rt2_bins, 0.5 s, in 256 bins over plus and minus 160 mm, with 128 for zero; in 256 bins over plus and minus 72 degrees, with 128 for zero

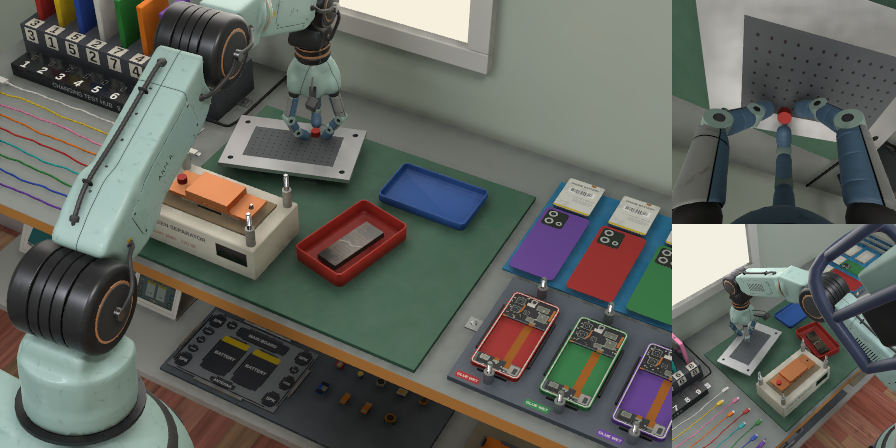R 633 78 55, 1 0 -100, -1 100 0, 27, tips 0 -21 147, 19 11 146, -19 11 146. Base. Camera -679 -787 1222, 63 40 -66, 52 -85 -2

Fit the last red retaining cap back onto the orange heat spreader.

0 128 128 128 128 128 128 255 128 134 128 124 126 128 133 126 128 128 128 128
